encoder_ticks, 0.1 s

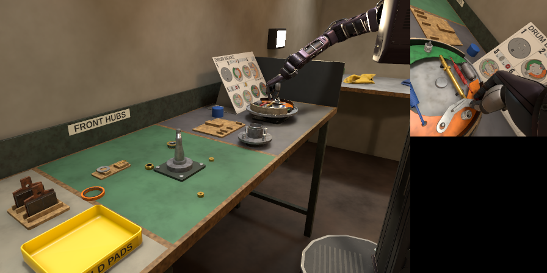R joints 70 64 -105 105 34 -38 65, 490 -255 79, 0 0 -100, 99 13 0, 0, tips 13 29 105, 13 48 106, 6 37 57, -8 34 50, -18 33 46. Torso joints 789. Base. Camera 282 1142 412, 35 -87 -36, -93 -37 0
2850,2771,859,3239,2430,1616,2787,0,13,29,105,13,48,106,6,37,57,-8,34,50,-18,33,46,789,0,0,2048

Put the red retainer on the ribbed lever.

2849,2771,858,3238,2429,1617,2786,0,14,28,105,13,48,106,6,37,57,-8,34,50,-18,33,46,789,0,0,2048
